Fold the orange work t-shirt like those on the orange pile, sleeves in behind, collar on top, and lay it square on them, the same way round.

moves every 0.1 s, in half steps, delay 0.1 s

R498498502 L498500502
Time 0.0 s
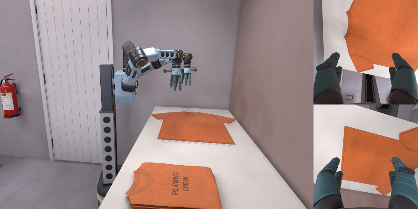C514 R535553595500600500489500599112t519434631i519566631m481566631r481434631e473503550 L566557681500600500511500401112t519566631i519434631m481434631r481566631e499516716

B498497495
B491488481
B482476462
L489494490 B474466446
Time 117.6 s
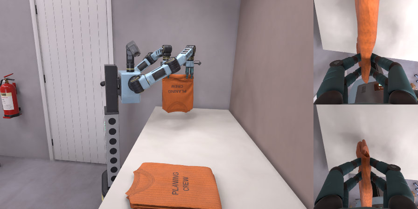C514 R569543662500600503497503400006t518488629i519509629m481511629r481490629e528517602 L521543663500600503498503400007t519512628i519489628m481489628r481512629e488507728

R490498476498512500500e494486473 L490498498500512500500
R486498473500516500500 L490498498498516500500
R487498469498518500500 L490498498498518500500
R485498467500520500500 L490498498498520500500
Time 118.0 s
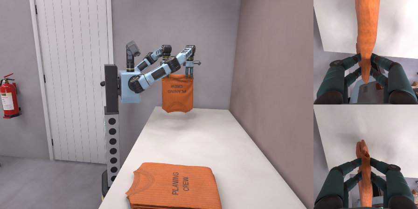C514 R567542658500600503490503401006t518488628i519509629m481511629r481490629e528515596 L520543663500600503491503400007t519512628i519489628m481489628r481512629e488508728

R484498463500520500500 L488498496500522500500
R482498461500522500500 L488498496500522500500
R481498458498524500500 L488498496500524500500
R479496456498526500500 L488496496500526500500
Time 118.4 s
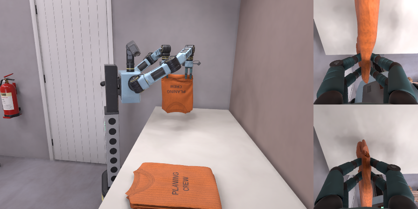C514 R566542654501600503481503402006t518488628i519509629m481511629r481490629e527514591 L519542663501600503481503402007t519512628i519489628m481489628r481512629e488508728

R477496456498526502500 L488496498500528500500
R475496453500528502500 L488498496500528500500e496496499
R473498453500528502500 L490498496498528500500e490490500
R472498451500530500500 L491498494498530500500e490490498
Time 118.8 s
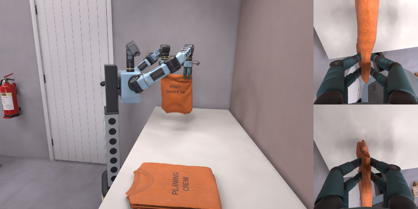C514 R563542647501600502468503405005t518488628i519509629m481510629r481490629e526514583 L518542662501600503468503405007t519512628i519489628m481490628r481512629e489509728

R470496448498530500500 L491496494498530500500
R470496448498530500500 L493496495498532500500
R468496450498532502500 L493498495500532500500
R468498450498532502500 L495498495500532500500
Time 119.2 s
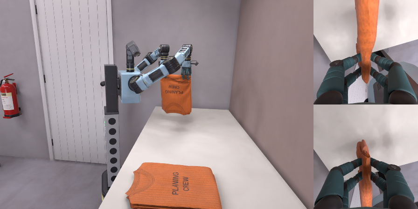C514 R559542639502600502454503411005t517488628i519509629m481510629r481490629e524515575 L517542661501600501454502411007t520512628i519489628m481490628r481511629e487507728

R466498450498532502500 L495498493500532500500
R466498450498532502500 L495496491500532500500
R464496449500532502500e476500451 L495496491500532500500m500534476
R463496451500532502500 L497496491500532502500
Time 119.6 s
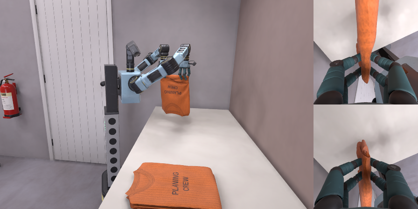C514 R554542631501600501440502420005t517488628i519509629m481510629r481490629e521515567 L517542660501600501440502420006t520512628i519489628m481490628r481511629e489508727

R461496453500532500500 L499498492498532502500e501498492
R463496455498532500500 L500498490498532502500e495490491
R463496455498532502500 L500498490498532500500e493490491
R462496457498532502500 L500498490500532500500
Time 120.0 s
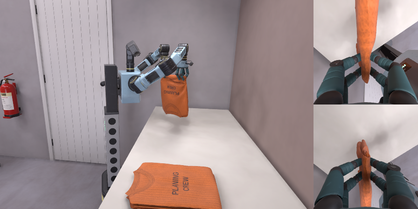C514 R548541623502600501426502433005t517488628i519509629m481510629r481490629e516516558 L517542658500600500426501433006t520512628i519489628m481490628r481511629e489508726

R462498459500530502500 L500498488500530500500
R462498461500530502500 L502498488500530500500
R463498464500528502500 L502496488498528500500
R463496465498528502500 L502496488498528500500t499478488
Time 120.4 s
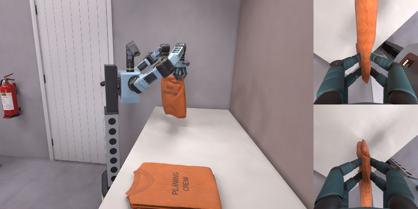C514 R544541617501600501417501444005t517488628i519509629m481510629r481490629e513517554 L517541656500600500417501444006t520511628i519489628m481490628r481511629e489508724

R465496468498526500500 L502498488498526500500
R466496470498524500500 L502498488500526500500r500464475
R468498472500524500500 L502498488500524500500i500535475
R470498473500522502500 L502498488500522500500e503498484
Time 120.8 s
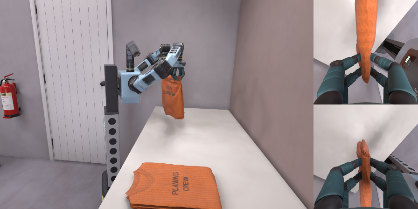C514 R538541611501600500410501457005t517488628i519509629m481510629r481490629e509520548 L518541654500600500410500457006t520511627i519489629m481490628r481511629e491509722

R472498475500522502500 L502498490500522500500e498492488
R473498479500520502500 L502498490500520500500e494488489
R475498482500518502500 L499498492500518500500e494490489
R476496484498514500500 L499498492500514500500
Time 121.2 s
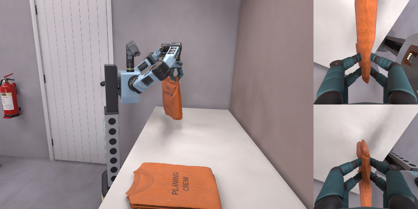C514 R535541607500600500406500466005t517488628i519509629m481510629r481490629e507521545 L519541652500600500406500466006t520511627i519489629m481490628r481511629e491508720

R482496487498512500500e486500489 L499498494498512500500
R487498492 L501498496
R490498496500506500500
L498498502500504498500
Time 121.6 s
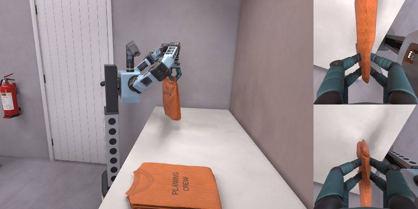C514 R532541605500600500404500473005t517488628i519509629m481510629r481490629e505522543 L519541651500600500404500473006t520511627i519489629m481490628r481511629e491508719

R496498501
hold
hold
hold
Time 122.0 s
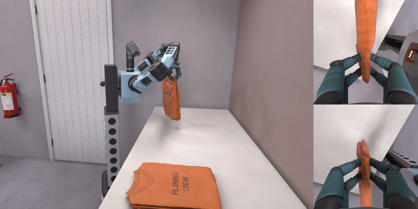C514 R532541605500600500404500474005t517488628i519509629m481510629r481490629e505522543 L519541651500600500403500474006t520511627i519489629m481490628r481511629e491507719

hold
R497498504
L497498504
hold
hold
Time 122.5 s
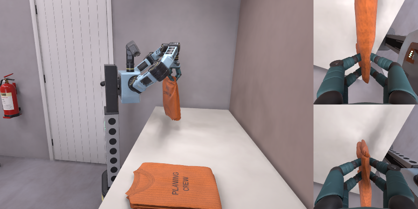C514 R532541605500600500404500474005t517488628i519509629m481510629r481490629e505522543 L519541651500600500403500474006t520511627i519489629m481490628r481511629e491507719

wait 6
B499498499
B498494498
B496488496
R496498497500502500500 L496500497500500500500 B494482494
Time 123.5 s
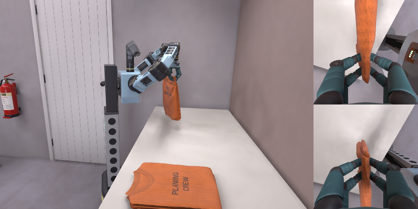C514 R532541604500600500403500474005t517488628i519509629m481510629r481490629e505522542 L519541650500600500403500474006t520511627i519489629m481490628r481511629e491507718

B492476492
B491471491
B489465489
B487460487
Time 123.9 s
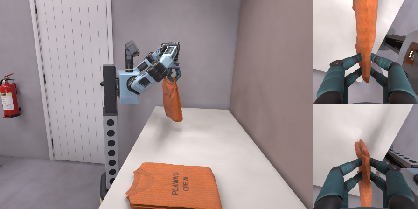C514 R530541593500600500403500476005t517488628i519509629m481510629r481490629e502522531 L519541639500600500403500476006t520511627i519489629m481490628r481511629e492507707

B484455485
B483451484
B482447482
B481443481
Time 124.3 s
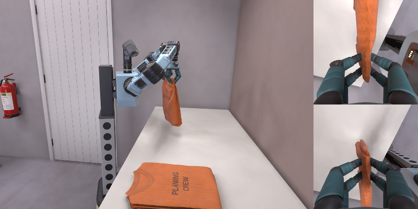C514 R526541567500600500402500481005t517488628i519509629m481510629r481490629e494522504 L517541613500600500402500480006t520511627i519489629m481490628r481511629e493507679

B479440480
B478437480
B478435478
B477434478
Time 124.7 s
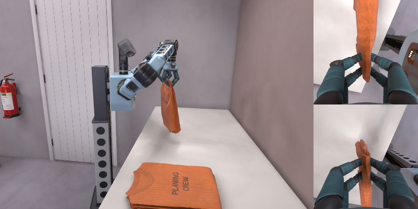C514 R519541535500600500401500486005t517488628i519509629m481510629r481490629e483522474 L513541583500600500401500486006t520511627i519489629m481490628r481511629e493507649

B477433477
L497498504 B476432478
B477431477
B476432478
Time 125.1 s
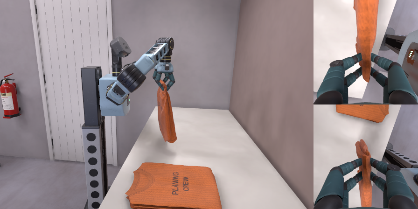C514 R510541501500600500400500493005t517488628i519509629m481510629r481490629e470522442 L506541549500600500400500492006t520511627i519489629m481490628r481511629e490508616

B477433478
B477435478
B479437479
B479440480
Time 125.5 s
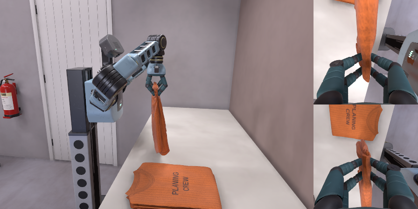C514 R500541472500600500400500498005t517488628i519509629m481510629r481490629e459521419 L499541519500600500400500498006t520511627i519489629m481490628r481511629e487507592

B480443481
B481446482
B484450484
B485455485
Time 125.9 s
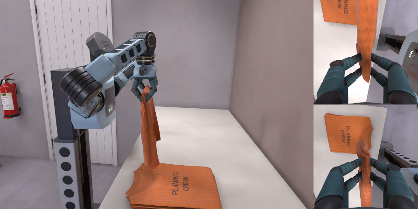C514 R488541444500600500400500504005t517488628i519509629m481510629r481490629e444521393 L490541491500600500400500503006t520511627i519489629m481490628r481511629e482508565

B486460486
B488465488
B490470490
B492475492
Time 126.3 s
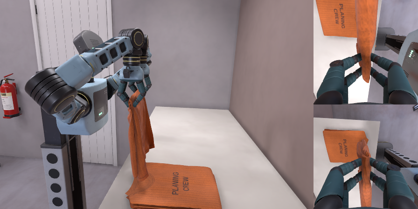C514 R479541424500600500400500508005t517488628i519509629m481510629r481490629e433521375 L482541471500600500400500507006t520511627i519489629m481490628r481511629e478508545

B494481494
B496487496
B498493498
hold
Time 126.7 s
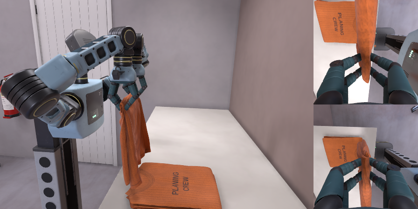C514 R474541414500600500400500510005t517488628i519509629m481510629r481490629e428521366 L479541461500600500400500509006t520511627i519489629m481490628r481511629e476508536

hold
hold
hold
hold
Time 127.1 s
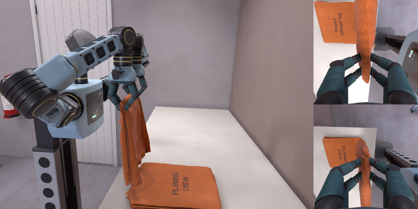C514 R474541414500600500400500510005t517488628i519509629m481510629r481490629e427521366 L479541461500600500400500509006t520511627i519489629m481490628r481511629e476508535

hold
hold
hold
hold
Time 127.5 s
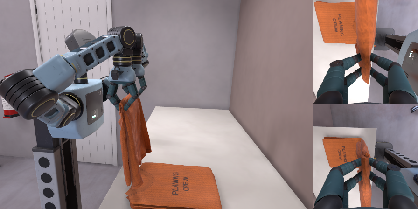C514 R474541414500600500400500510005t517488628i519509629m481510629r481490629e427521366 L478541461500600500400500509006t520511627i519489629m481490628r481511629e475508535

hold
hold
hold
hold
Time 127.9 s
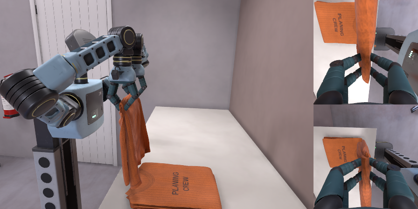C514 R474541414500600500400500510005t517488628i519509629m481510629r481490629e427521366 L478541461500600500400500509006t520511627i519489629m481490628r481511629e475508535

hold
hold
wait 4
R491504503 L493502503500502500500
R488508502500502500500 L488506502500504500500
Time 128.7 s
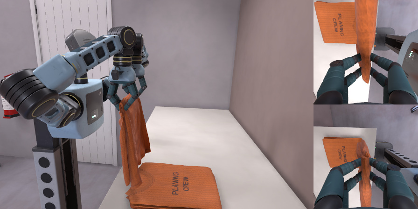C514 R474541414500600500400500510005t517488628i519509629m481510629r481490629e427521366 L478541461500600500400500509006t520511627i519489629m481490628r481511629e475508535

R482512501 L484512501
R478514500 L480514501
R476516500500504500500 L480518501500504500500
R476518500 L480518501
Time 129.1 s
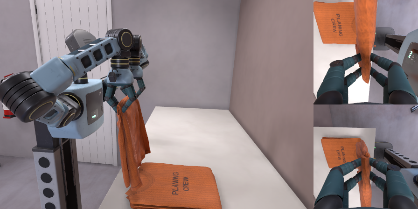C514 R471543413500600500401500510005t517488628i519509629m481510629r481490629e425524364 L476543461500600500401500511006t520511627i519489629m481490628r481511629e476508535

R476520500 L480522501
R476522500 L480522499
R478522500500502500500 L482524501500504500500
R482524501500504500500 L484524501
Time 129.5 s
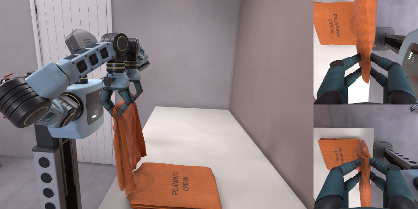C514 R468546413500600500401500512005t517488628i519509629m481510629r481490629e424526363 L474546460500600500401500511006t520511627i519489629m481490628r481511629e476508535

R486524502 L488524502
R491524503 L494524501
R496526501 L498526502
R500526502 L502526502
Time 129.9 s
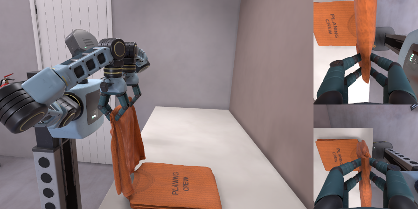C514 R466550413500600500401500513005t517488628i519509629m481510629r481490629e422529361 L472551460500600500401500513006t520511627i519489629m481490628r481511629e477510535

R504526501 L504526501
R508524501 L508526501
R512522500 L510524502
R516520501 L516520501
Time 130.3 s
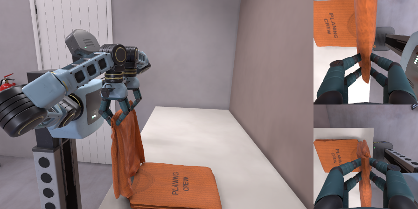C514 R467554413500600500401500513005t517488628i519509629m481510629r481490629e421531361 L473554460500600500401500513006t520511627i519489629m481490628r481511629e478511535

R525518498 L524518500
R533516497500500502500 L533516497500500502500
R541514497 L541514497
R549514496499500504500 L547514496499502504500
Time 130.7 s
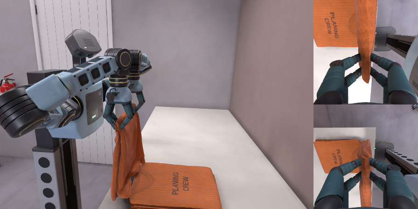C514 R471557412499600500401499513005t517488628i519509629m481510629r481490629e423531361 L477557459499600500401499513006t520511627i519489629m481491628r481511629e480513535

R554514495 L553514497499502504500
R554516495499502504500e528484513 L556516495e508516489
R554518495 L553518497500500502500e506514489
R551520496 L551520496500500502500
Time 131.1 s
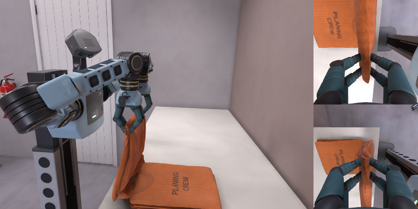C514 R479560411497600500401497513005t517488628i519509629m481510629r481490629e427529362 L485560458497600500401497513006t520511627i519489629m481491628r481511629e481516534

R549522496500500500500 L549524496
R550526494500500500500 L551528496
R550530494 L551532496500502500500
R550534494 L549534496
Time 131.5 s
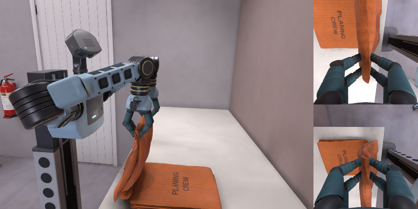C514 R487563410496600500401496512005t517488628i519509629m481510629r481490629e431528364 L493564457496600500401496512006t520511627i519489629m481491628r481511629e482519532

R549536496500502500500 L549534496500502500500
R547536496500502500500 L547536496
R545534497 L545536495
R543534497500500500500 L543534497500500500500
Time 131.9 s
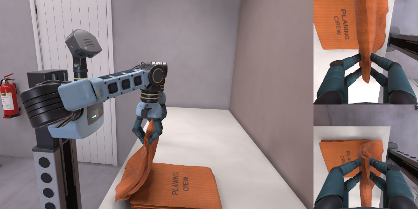C514 R495569409495600501401495513005t517488628i519509629m481510629r481490629e436528366 L501569456495600501401495513006t520511627i519489629m481491628r481511629e484523530

R541532497 L541534497
R539532496 L539532498
R537530496 L537530498
R535530498 L535528498
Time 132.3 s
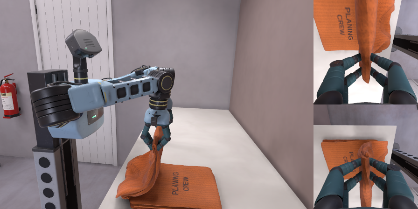C514 R502574408494600501401494513005t517488628i519509629m481510629r481490629e440529367 L508574455495600501401495512006t520511627i519489629m481491628r481511629e485526527

R531528499e520498511 L533528499
R529528499 L529528499
R527524498 L527526498498502498500
R525524498 L525524498
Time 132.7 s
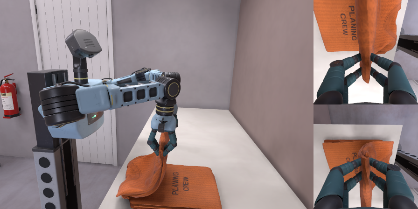C514 R507579408494600501401494512005t517488628i519509629m481510629r481490629e443529369 L513579455495600501401495512006t520511627i519489629m481491628r481511629e485529525

R525522498499502496500 L522524500
R522522500 L522520500
R518518499 L518520501
R516516499 L516518501498500498500
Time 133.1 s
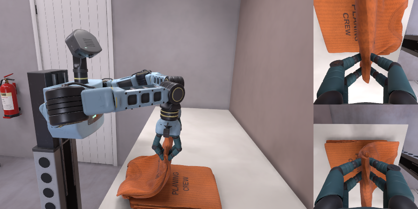C514 R512583407496600501401496513005t517488628i519509629m481510629r481490629e446530371 L518583454495600501401495513006t520511627i519489629m481491628r481511629e485532523

R514514500 L514516500
R512512500 L512512500
R508508501500500498500 L508508501
L504504503500502498500
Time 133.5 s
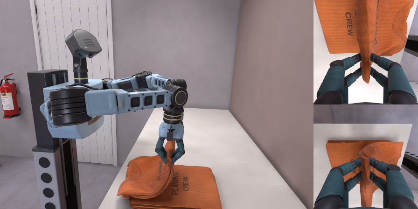C514 R514585407496600500401496513005t517488628i519509629m481510629r481490629e448530371 L520585454496600500401496513006t520511627i519489629m481491628r481511629e485533522

hold
hold
hold
hold
hold
